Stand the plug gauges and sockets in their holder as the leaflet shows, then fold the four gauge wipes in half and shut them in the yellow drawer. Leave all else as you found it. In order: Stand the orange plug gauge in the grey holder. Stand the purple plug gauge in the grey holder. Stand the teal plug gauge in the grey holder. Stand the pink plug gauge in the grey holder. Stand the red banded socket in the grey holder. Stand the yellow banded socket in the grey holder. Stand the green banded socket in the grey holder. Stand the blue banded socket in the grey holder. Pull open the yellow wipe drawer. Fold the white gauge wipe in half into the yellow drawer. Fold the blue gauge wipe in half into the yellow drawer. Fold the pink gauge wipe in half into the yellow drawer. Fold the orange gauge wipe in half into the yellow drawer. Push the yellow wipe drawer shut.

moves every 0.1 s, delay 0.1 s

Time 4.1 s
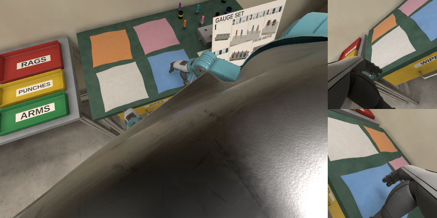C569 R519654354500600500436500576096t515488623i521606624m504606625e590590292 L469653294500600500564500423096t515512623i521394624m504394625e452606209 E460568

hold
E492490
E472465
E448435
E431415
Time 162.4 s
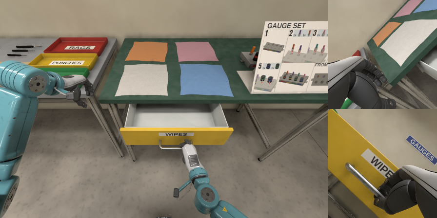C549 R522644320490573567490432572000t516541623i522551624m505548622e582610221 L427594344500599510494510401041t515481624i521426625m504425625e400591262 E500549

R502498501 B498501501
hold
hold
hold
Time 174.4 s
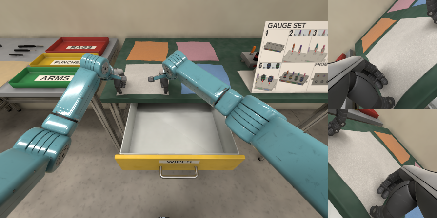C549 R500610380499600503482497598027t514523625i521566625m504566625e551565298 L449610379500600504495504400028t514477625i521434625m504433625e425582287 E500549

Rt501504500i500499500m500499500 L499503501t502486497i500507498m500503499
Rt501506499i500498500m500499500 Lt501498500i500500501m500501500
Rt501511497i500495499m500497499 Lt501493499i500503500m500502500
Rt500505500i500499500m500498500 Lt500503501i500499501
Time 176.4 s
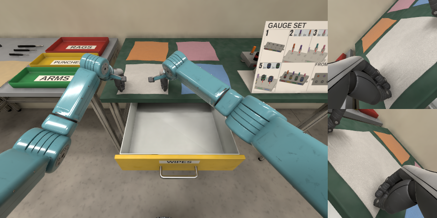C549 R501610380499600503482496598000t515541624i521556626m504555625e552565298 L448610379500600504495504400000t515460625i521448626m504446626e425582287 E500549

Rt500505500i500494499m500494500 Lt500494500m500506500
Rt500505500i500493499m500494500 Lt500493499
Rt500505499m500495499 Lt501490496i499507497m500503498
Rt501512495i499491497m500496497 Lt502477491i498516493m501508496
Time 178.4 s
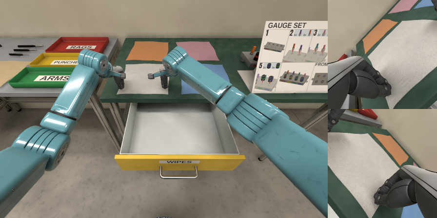C549 R501606380499600503482497598000t515545624i521551626m506547625e553563298 L448606379500600504495504400000t516456625i522450626m507455625e425580288 E500549

R500493500 L500493500t499501500i499500500
Lt499500499
Rt501506498
Rt500503498i500495498m500500499 Lt500497499i499503499m500499500
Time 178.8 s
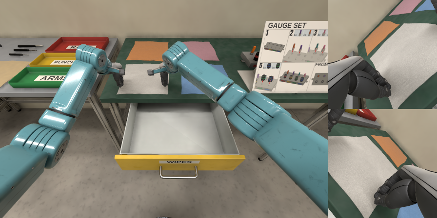C549 R501603380499600503482497598000t515544625i521552626m504549625e553562299 L448603379500600504495504400000t515458625i521448626m504451625e425579288 E500549

Rt500500499i500497499m500501500
Ri500498499
Rt500503499i500497499
Rm501500500 Lt501497499
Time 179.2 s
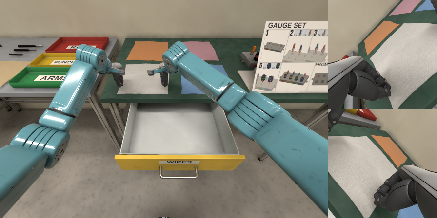C549 R501603380499600503482497598000t515543624i522552626m504549625e553562299 L448603379500600504495504400000t515458625i521448626m504450625e425579288 E500549

hold
Ri499497499
Li500502499
Rm499500500
hold
Lt500497499i500503499
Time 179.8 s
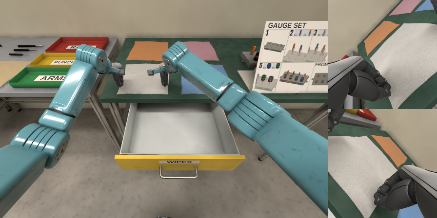C549 R501603380499600503482497598000t515543624i522552626m504549625e553562299 L448603379500600504495504400000t515458625i521448626m504450625e425579288 E500549

hold
hold
Rt500502499
hold
hold
Rt500503499
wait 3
Li500502499
Ri500498499
Lt500497498
hold
Li500503499
Lt500496499m500501500
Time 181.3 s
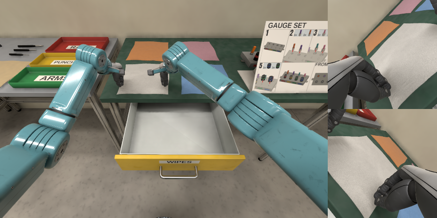C549 R501603380499600503482497598000t515543624i522552626m504549625e553562299 L448603379500600504495504400000t515458624i522448626m504450625e425579288 E500549

B504500500
Li499503499 B514500499
B523500499
B523500499
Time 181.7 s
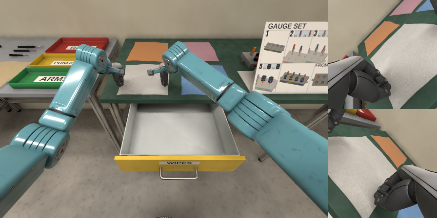C549 R501603380499600504482496598000t515543624i522552626m504549625e553563301 L448603379500600504495504400000t514457624i522448626m504451625e425580290 E500549

hold
hold
hold
Lt500497498i500502499
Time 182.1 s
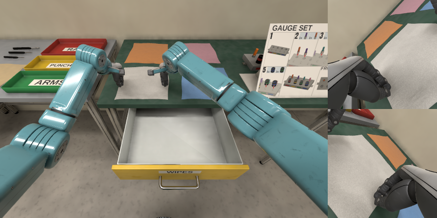C549 R501603380499600503482497598000t515543624i522552626m504549625e553562299 L448603379500600504495504400000t514458624i522448626m504451625e425579289 E500549

hold
hold
hold
hold
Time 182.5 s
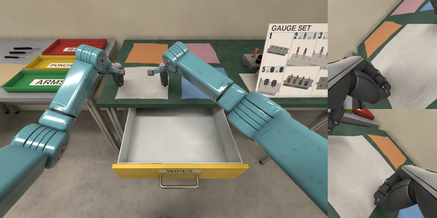C549 R501603380499600503482497598000t515543624i522552626m504549625e553562299 L448603379500600504495504400000t514458623i522448625m504451625e425579288 E500549

hold
R500501500t500498500i500502501m500504501 L500501500t500500501i500498501m500496501
R499502500500501500500t499481502i502519503m499519503 L500503500t500518503i502481504m500482503
R498503500t499461501i501536502m499536502 L500504500499499500500t500534502i502467502m499464502
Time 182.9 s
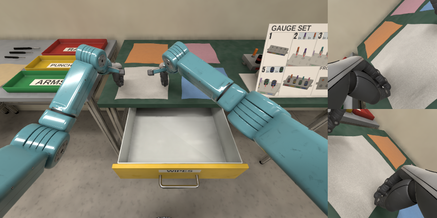C549 R501603380499600503482497598000t514542624i522554626m504552625e552562299 L448603379500600504495504400000t514459624i522447626m504449626e425580288 E500549

R498503500499501500500t500460500i500537499m501535500 L501504500t501537500i500463499m500465500
R499503499499501500500i498523497e500496501 L501503500t500528498i498476497
R499503499i498511497m501513498e501495502 L500503500500499500500t500515498i498487498m501486498
R499503500500501500500t501496499e501496502 L500504500i499495499
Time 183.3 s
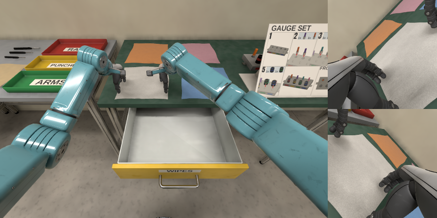C549 R500605380499600502484497599075t514501625i522592626m504589626e552561299 L449605379500600503496503400073t515497625i522408626m504411627e426580288 E500549

R499503500500502500500e499497502 L501504500499499500500t501502500i499498499m500496499
R499503500t501500500i499500500e500496502 L501504500
R499503500499501500500i500499500 L500503500
R499503500499501500500 L500504499500499500500
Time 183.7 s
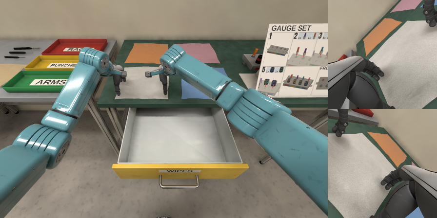C549 R500606380500600502486498599081t515499624i521595625m504594625e552560299 L449606379500600502498502400081t515501625i521406625m504406625e426580288 E500549

R498503499e498497501 L500503500
R498503499500501500500e499496501 L501503500499499500500
R499502500e499496501 L500503500
R498503500500501500500e498497501 L500503500
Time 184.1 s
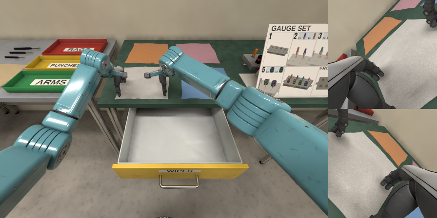C549 R499607379500600502487498599080t515499625i521594625m504594625e551559300 L449608379500600501499501400081t515501625i521405625m504406625e427580288 E500549

R499503500500501500500e499497502
R499502500499501500500e499497501 L500501500
R500501500e500497501 L500501500
Re500497501
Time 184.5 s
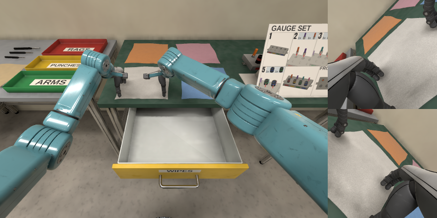C549 R499608379500600501489499599080t515499625i521594625m504594625e550557300 L449608379500600501499501400081t515501625i521405625m504406625e427581288 E500549

R500501500 L500501500
Re501496501
R500502500 L500502500
hold
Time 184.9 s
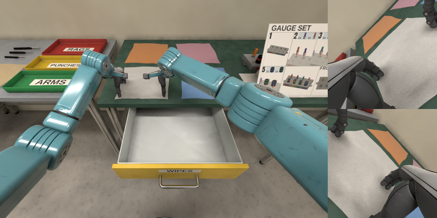C549 R499608379500600501489499599080t515499625i521594625m504594625e551556300 L449609379500600501499501400081t515501625i521405625m504406625e427581288 E500549

R500502500 L500502500
L500502500
R500502500 L500503500
R500502500 L500504500
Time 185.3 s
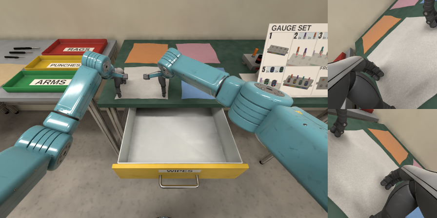C549 R499609379500600501489499599080t515499625i521594625m504594625e551556300 L449610379500600501499501400081t515501625i521405625m504406625e427581287 E500549

R500503500e501497500 L500504500
R500504500e501496500 Lt500498500i500503500m500501500
R500504500e500497500 Lt500494501i500505501m500502500
R500503500e500499500
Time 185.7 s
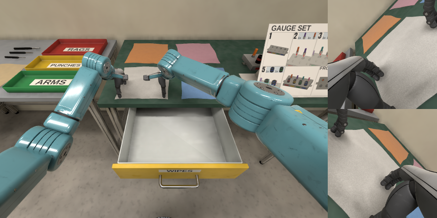C549 R499610379500600501488499599080t515499625i521594625m504594625e551555301 L449610379500600501499501400080t515501625i521407625m504406625e427581288 E500549

R500503500
Lt500496500
Lt500495500m500502500
Li500501500
Ri500499500 Lt500490501i500504500m500504500
Rt500507501i500495501m500497500 Lt500486501i500507500m500506500
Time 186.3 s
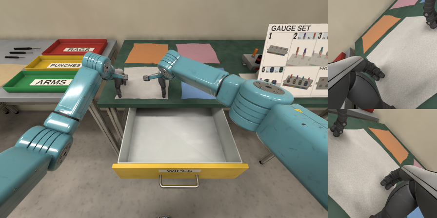C549 R499610379500600501489499599080t515499625i521594625m504594625e551555301 L449610379500600501499501400076t515499625i521410626m504407625e427581288 E500549

Rt500514501i500491501m500495500
Rt501517501i499490501m500494500 Lt501489500
Rt501516500m500495500 L500504501t501494500i500501500m500502500
Ri500496500m500496500 Lt500497499i500499499
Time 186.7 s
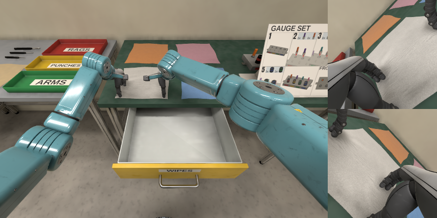C549 R498610379500600501488499599067t515505625i521585627m504590625e550555301 L449610379500600501499501400065t515493625i521416626m504412625e427581288 E500549

Rt501507499i500499499
Rt500504499m500498500 Lt500498500i500498500
Ri500499499m500497500 Lt501499500i500498500
Rm500496500 Lt501500500i500496500m500499500
